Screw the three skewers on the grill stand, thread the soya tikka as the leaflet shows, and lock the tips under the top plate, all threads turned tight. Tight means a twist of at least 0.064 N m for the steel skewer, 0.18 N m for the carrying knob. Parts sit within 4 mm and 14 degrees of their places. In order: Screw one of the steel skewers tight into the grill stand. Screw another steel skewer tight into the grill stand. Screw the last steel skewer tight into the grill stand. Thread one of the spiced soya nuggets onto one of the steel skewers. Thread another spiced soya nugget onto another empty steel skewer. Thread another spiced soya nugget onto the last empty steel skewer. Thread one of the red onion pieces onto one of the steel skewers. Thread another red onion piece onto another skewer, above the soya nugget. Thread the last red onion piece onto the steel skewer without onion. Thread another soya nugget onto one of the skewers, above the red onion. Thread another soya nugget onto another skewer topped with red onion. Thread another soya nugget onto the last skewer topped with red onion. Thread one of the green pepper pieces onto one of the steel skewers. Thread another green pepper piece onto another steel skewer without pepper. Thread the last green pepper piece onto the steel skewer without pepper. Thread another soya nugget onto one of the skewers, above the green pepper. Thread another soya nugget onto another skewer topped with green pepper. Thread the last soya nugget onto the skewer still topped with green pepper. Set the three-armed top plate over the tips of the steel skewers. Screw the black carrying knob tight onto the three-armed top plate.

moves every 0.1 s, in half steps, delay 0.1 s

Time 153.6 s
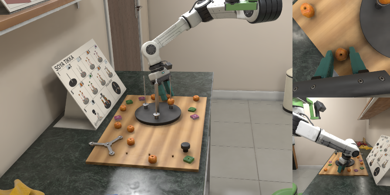C524 R517665614530592474435500424037e567575658

R500500500500500500497
hold
R500500500500500500497
hold
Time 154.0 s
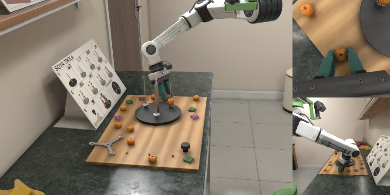C524 R517665614530592474435500424031e567575658

R500498500500500500497
hold
R500500500500500500497
R502500499
R502500499500500500497
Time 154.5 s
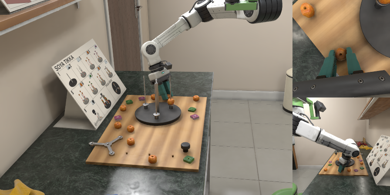C524 R517665614530592474435500424026e567575658

hold
R500500500500500500497
R500500500500500500497
R500500500500500500497
R500500500500500500497
hold
R500498500501500502497
R500484500
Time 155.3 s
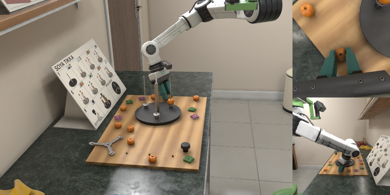C524 R517665614530592474435500424025e568575658

R500462500
R496428495500498500500
R490400489499494498500
R476388472499488498500
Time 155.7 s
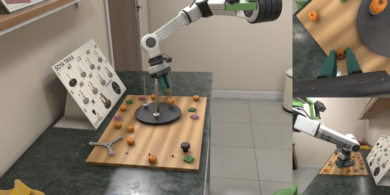C524 R516651613530592475436500423025e568567660

R461392454500480500500
R446408437500474500500
R437424428500468500500
R433432423500466500500
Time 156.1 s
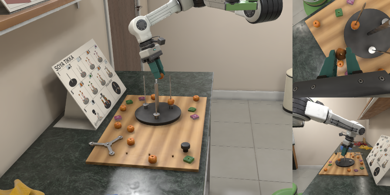C524 R505631601534592481451500413025e554556653

R433434423500468500500
R443446434500472500500
R456462448500478500500
R472488469500486500500
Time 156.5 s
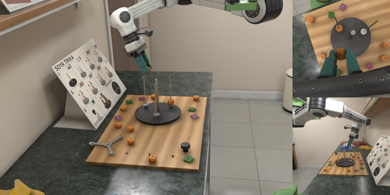C524 R493620587538592488470500405025e538552640

R486510484
R496514495500498500500
hold
hold
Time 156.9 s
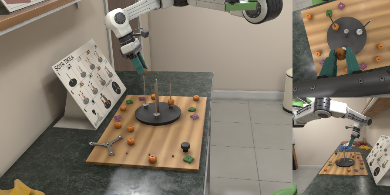C524 R491621585538592490473500404025e536553637

hold
R501508502
R501518502
R500524500
R502526499
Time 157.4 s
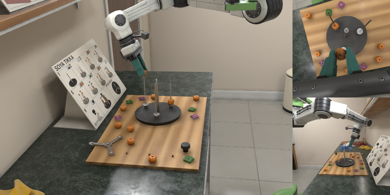C524 R491624585538592489473500404025e536555638

R502538499
R501552502
R500570500
R500584500
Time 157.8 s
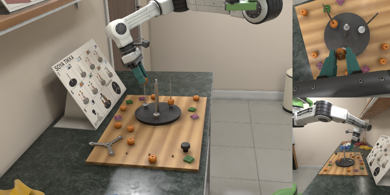C524 R491633585538592489473500404025e535559637

R500590500
R500586500
R500566500
R500542500498500501514
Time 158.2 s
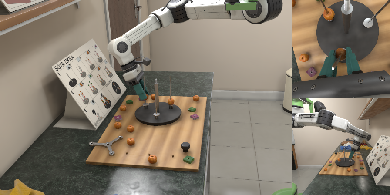C524 R491653585539592489473500404025e534571635

R500520500
hold
hold
hold
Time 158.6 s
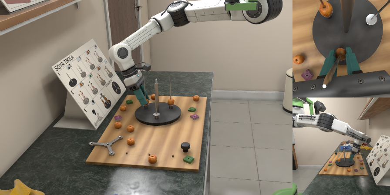C524 R491655585538592489473499404031e534573634

hold
hold
hold
R495486503
R486476504
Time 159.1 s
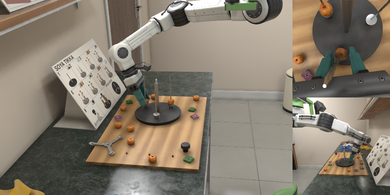C524 R491655585538592489473499404039e534573634

R470474501
R457482494
R460492461502496499500
R471500425502494499500
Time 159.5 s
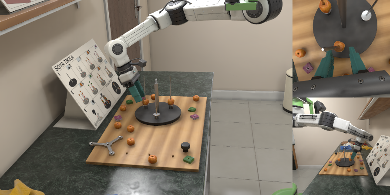C524 R484651585538592489473500404039e529571629

R478504391500494500500
R478506378501494502500
R476506374501492502500
R477504385500492500500
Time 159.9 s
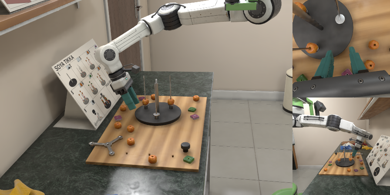C524 R480651565539592491477500403039e521573616

R484502415
R491502447498498501500
R495500476
hold
